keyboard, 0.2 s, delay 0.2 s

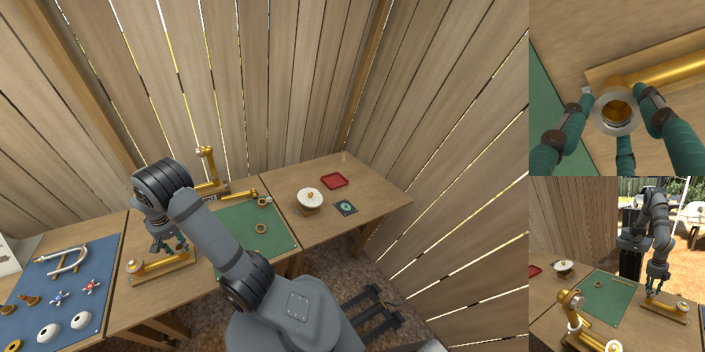R -354 703 357, -1 100 0, -70 -1 -72, 52. Base. Camera 810, 0 66 75, 100 0 0

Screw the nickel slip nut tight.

> e25 x2
